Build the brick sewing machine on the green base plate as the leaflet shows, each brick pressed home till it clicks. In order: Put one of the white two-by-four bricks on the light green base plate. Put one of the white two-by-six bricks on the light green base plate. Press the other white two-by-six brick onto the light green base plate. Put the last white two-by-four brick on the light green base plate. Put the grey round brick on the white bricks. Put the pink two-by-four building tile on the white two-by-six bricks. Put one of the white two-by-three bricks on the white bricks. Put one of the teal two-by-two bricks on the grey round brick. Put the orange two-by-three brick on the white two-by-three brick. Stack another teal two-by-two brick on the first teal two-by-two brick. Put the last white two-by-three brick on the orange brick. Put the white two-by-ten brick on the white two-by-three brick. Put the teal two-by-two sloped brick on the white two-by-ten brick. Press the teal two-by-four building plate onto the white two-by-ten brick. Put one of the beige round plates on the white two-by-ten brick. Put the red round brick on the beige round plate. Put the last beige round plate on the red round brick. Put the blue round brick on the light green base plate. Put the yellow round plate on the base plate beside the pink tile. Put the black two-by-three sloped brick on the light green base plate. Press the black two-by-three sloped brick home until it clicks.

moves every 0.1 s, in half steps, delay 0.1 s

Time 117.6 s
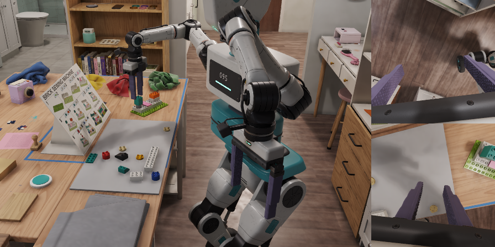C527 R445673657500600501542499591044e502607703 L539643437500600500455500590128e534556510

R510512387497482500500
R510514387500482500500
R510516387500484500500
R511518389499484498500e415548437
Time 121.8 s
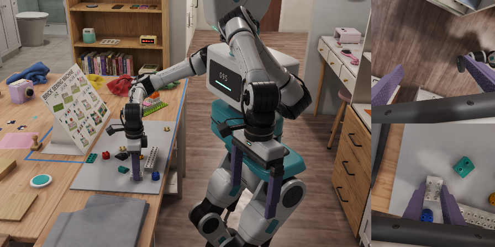C527 R454708554500600500494500600031e456646629 L539643437500600500455500590128e534556510

R500468510e492480509
R501452534500498500500
R501442562500494500500
R500444583499490498500
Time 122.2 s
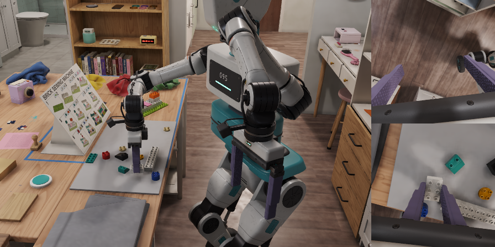C527 R454698562499600499492501600031e454641637 L539644437500600500455500590128e534556510

R501454597502486499500
R503464603503484498500
R502470606503484498500
R504478608502486499500
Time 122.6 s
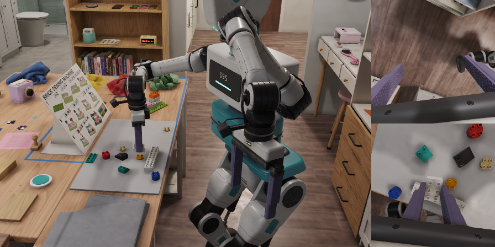C527 R455690583500600500481500598031e458636658 L539643437500600500455500590128e534556510

R503482610502484499500
R503484610502484499500
R502486609502484499500
R502488609502484499500
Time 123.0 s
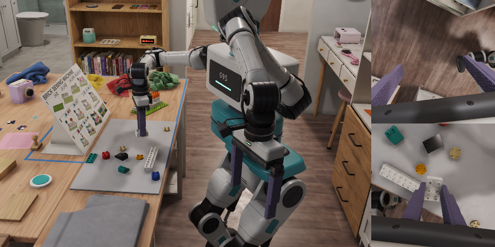C527 R456686607500600499469500595031e470628681 L539643437500600500455500590128e534556510

R503488610502484499500
R503490610502484499500
R502492609500486500500
R502494609500486500500
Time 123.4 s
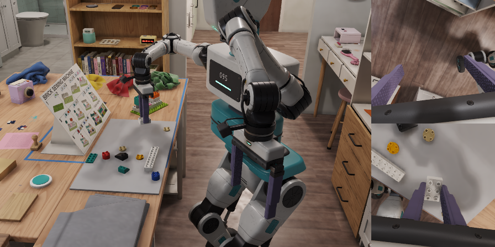C527 R456684628500600500459500591031e484618695 L539643437500600500455500590128e534556510

R502496609502484499500e601442544
R502498609503484500500e596452530
R502498609503484500500e587456519
R503498610502484499500e582462513
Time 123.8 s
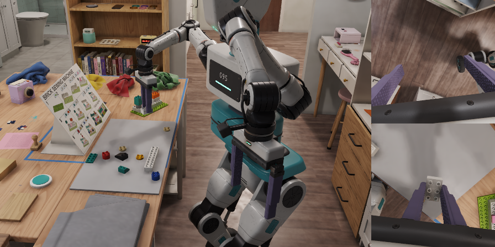C527 R457683655500600500448500585031e511603705 L539643437500600500455500590128e534556510

R503500610500484500500
R503502610500484500500
R502502609503484500500
R502504609503484500500
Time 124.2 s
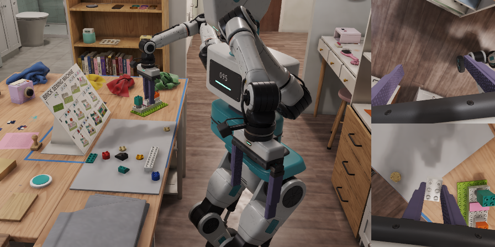C527 R458684679500600499438501578031e526597706 L539643437500600500455500590128e534556510

R503506610503484500500e533500500
R500506610501484502500
R500508610501484502500
R502512609503484500500
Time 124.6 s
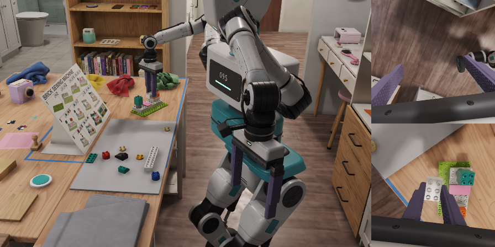C527 R458685700500600499430500572031e530597706 L539643437500600500455500590128e534556510

R504514608502484499500
R503518603502486499500
R502522592503490500500
R501522564
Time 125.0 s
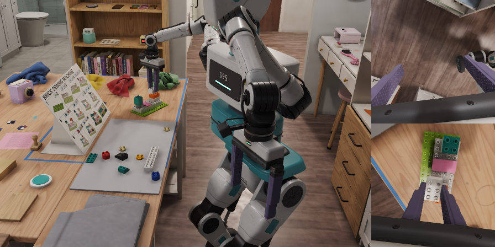C527 R460689725500600499422501563031e529600707 L539643437500600500455500590128e534556510

R499520536
R498512514
hold
R500500500
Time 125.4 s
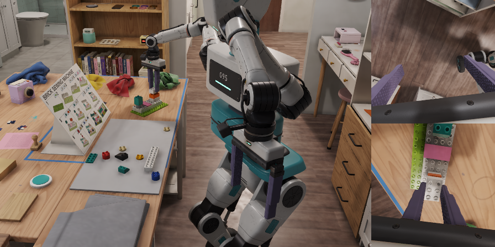C527 R460692730500600500422500563031e527601707 L539643437500600500455500590128e534556510

hold
hold
R500504500498498501500
R500508500
R500508500
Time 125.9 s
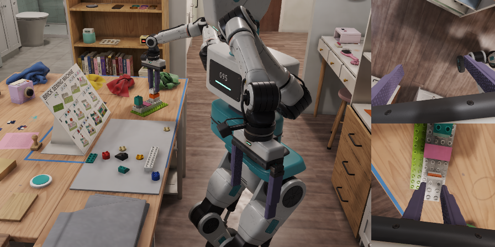C527 R460693730500600500422500562031e527602707 L539643437500600500455500590128e534556510

R499508498
R500510500
R500512500499500498500
R500518500
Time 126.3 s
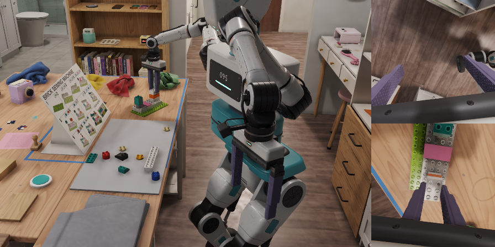C527 R460693730499600500422499562031e527602707 L539644437500600500455500590128e534556510

R500522500
R500526500
R500526500
R500528500
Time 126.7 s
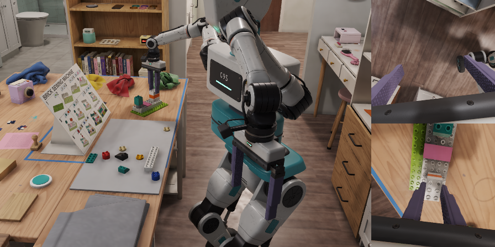C527 R460694730499600500422500562031e526602707 L539644437500600500455500590128e534556510

hold
hold
R500514500
R500502500500500500500
R500500500
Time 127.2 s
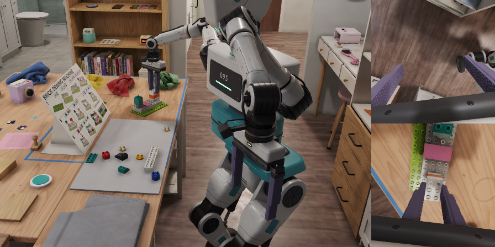C527 R460694730500600500422500562031e527602707 L539644437500600500455500590128e534556510

R500498500500500500510
R500498500500500500509
hold
hold
R500500500
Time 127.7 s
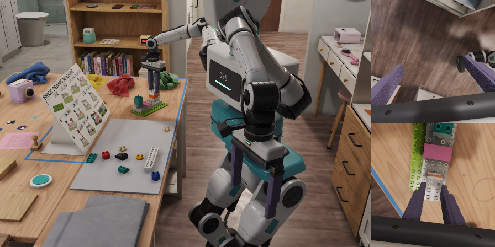C527 R460694730500600500422500562040e527602707 L539643437500600500455500590128e534556510

hold
R500498500
R499486498
R501468494500500500497
R503446478500498500500
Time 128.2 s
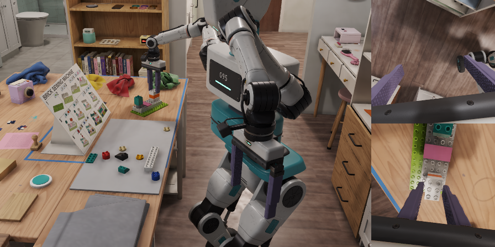C527 R459692730499600500422500562040e528601707 L539643437500600500455500590128e534556510

R503430455500496500500
R505434431500492500500e526482495
R505448411499490498500
R505464401499488498500
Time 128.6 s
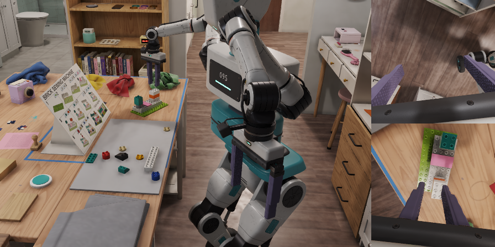C527 R460678718499600501419499559037e534596706 L539644437500600500455500590128e534556510

R506476395499488498500
R506486392497488500500
R507494390497488500500
R507500390497486500500
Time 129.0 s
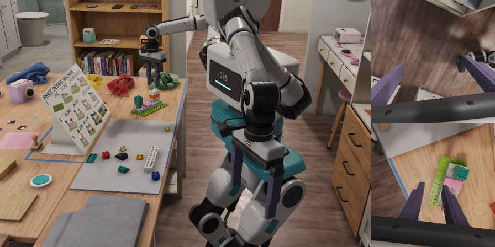C527 R461673696499600501414499551037e535594705 L539643437500600500455500590128e534556510

R504504389499486498500e471508505
R504508389499488498500e459514506
R505512391497488500500
R506514392497488500500
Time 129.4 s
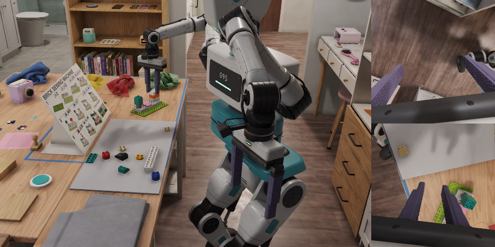C527 R462674672499600501410499543037e527596706 L539643437500600500455500590128e534556510

R505516391497488500500
R505518391499488498500
R506520392499488498500
R506522392497488500500
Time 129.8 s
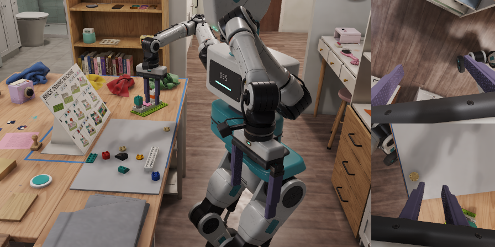C527 R463677648500600501406500534037e508603705 L539643437500600500455500590128e534556510

R505524394497486500500
R505526394500486500500
R506528395500488500500
R506528395498488501500e400578420
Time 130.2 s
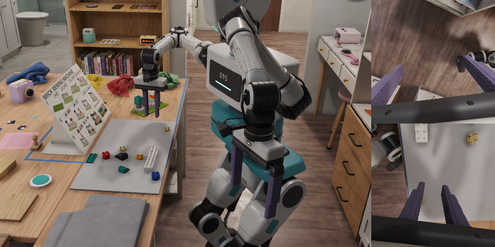C527 R464682628500600501403500526037e489615698 L539643437500600500455500590128e534556510

R506530395497488500500
R506534395499488498500
R507540400500488500500
R505542404498490501500
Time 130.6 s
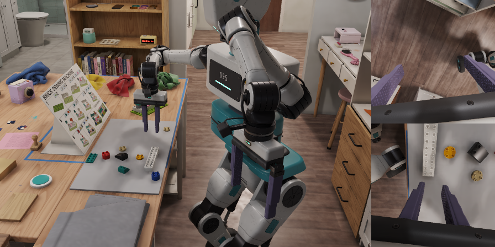C527 R465689605501600500402501517037e469632679 L539643437500600500455500590128e534556510

R506542415498492501500
R504536442
R501528469498498501500
R500516487
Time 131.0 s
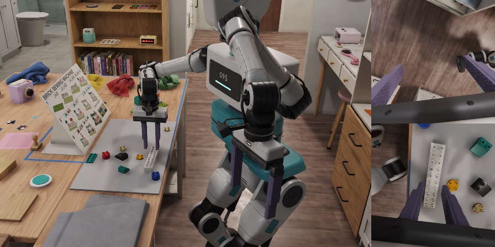C527 R466698587500600501401500512037e461643660 L539644437500600500455500590128e534556510

hold
hold
hold
Re494482502
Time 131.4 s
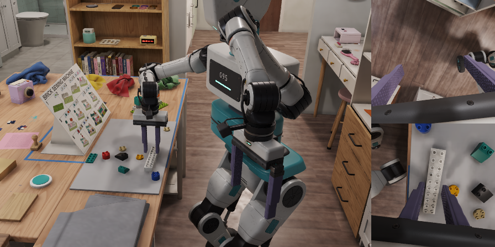C527 R466700586500600500401500511037e461644660 L539643437500600500455500590128e534556510

Re487462502
Re484450502
Re486448501
Re487450500
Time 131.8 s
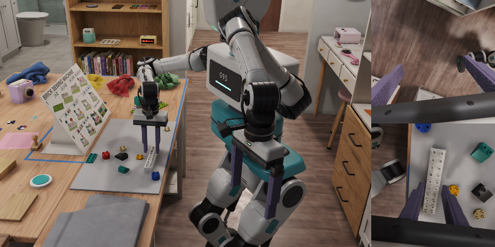C527 R466700586499600500401499511037e458634660 L539643437500600500455500590128e534556510

Re489450498
Re490452497
Re491448494
Re491446492
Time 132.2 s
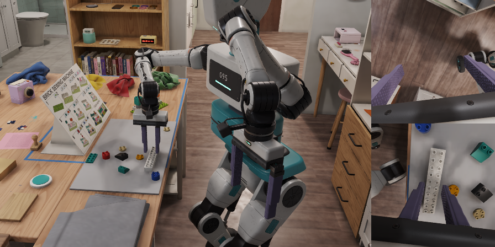C527 R466700586499600500401499511037e456626660 L539643437500600500455500590128e534556510

Re493448488
Re494452489 Le499496498
hold
hold
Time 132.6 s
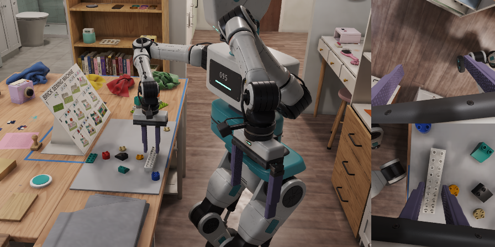C527 R466700586500600500401500511037e455614658 L539643437500600500455500590128e534556510

hold
hold
R500504500
R500510500
R500518500
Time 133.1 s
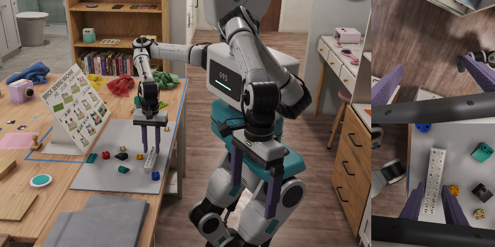C527 R466700586500600500401500511037e455614658 L539643437500600500455500590128e534556510

R502522499500500497500e500504493
R502520499
R499512498500500500500
R500506500
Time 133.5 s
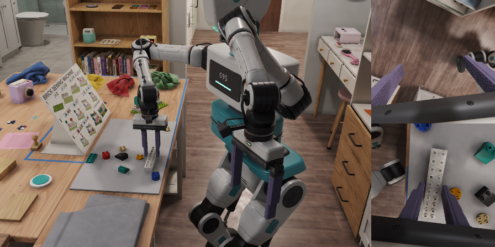C527 R466705586501600500401501511037e454616657 L539643437500600500455500590128e534556510

hold
hold
R500500500500500500464
hold
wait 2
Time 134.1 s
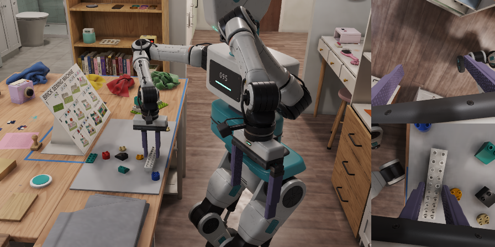C527 R466705586501600500401501511037e454616657 L539643437500600500455500590128e534556510

hold
hold
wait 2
R497488510
R497476525
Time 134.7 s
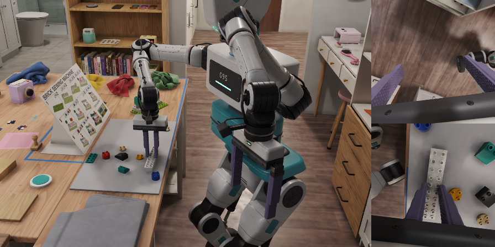C527 R466704586501600500401500511025e455615658 L539644437500600500455500590128e534556510

R493468553500502500500
R490464580500506500500
R488466597500510500500
R487468602502512499500
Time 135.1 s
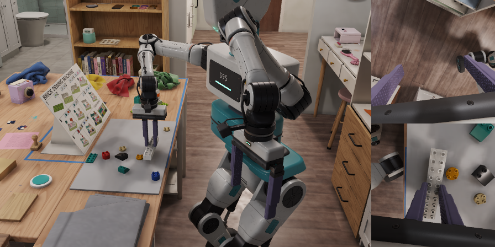C527 R464697602500600499401500515025e465613676 L539643437500600500455500590128e534556510

R487472605502514499500
R486474608503514500500
R488476610503514500500
R486478608503514500500
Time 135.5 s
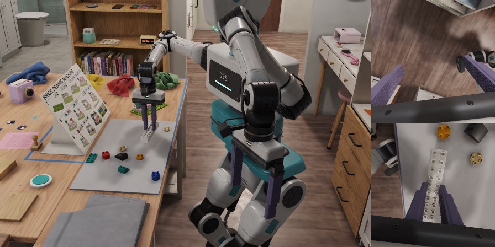C527 R462691622500600499403500524025e480615692 L539643437500600500455500590128e534556510

R485480609502516499500
R483480610502516499500e596526538
R485482609503514500500e590526530
R485484609503514500500e576524518
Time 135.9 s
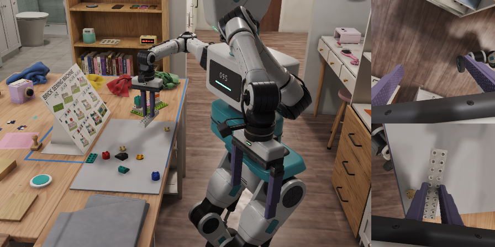C527 R459687646501600499406501535025e504620704 L539643437500600500455500590128e534556510

R486484611503514500500e570520513
R486484611503514500500e559512508
R483486610503516500500e546508505
R483486610502516499500e531508501
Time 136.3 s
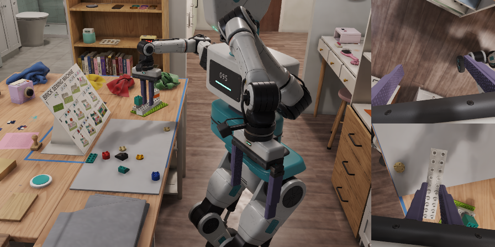C527 R456683673500600499412501547025e522625708 L539644437500600500455500590128e534556510

R483488610503514500500e526506501
R483490610503514500500e518502501
R485492609503514500500e508498501
R483496610503514500500e500500500
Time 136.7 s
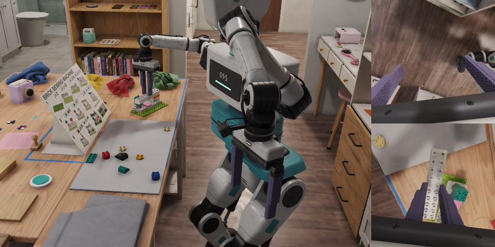C527 R453681697501600499417501556025e526625708 L539644437500600500455500590128e534556510

R484500608503512500500
R485506596503510500500
R489514568503506500500
R490516540
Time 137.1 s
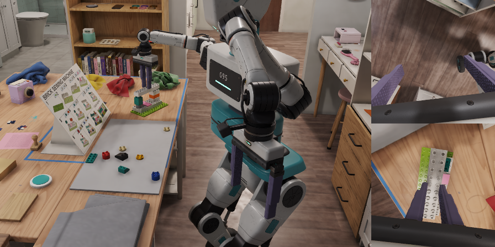C527 R451682717501600499421501562025e524624708 L539643437500600500455500590128e534556510

R493510518
R498504504
hold
R500500500
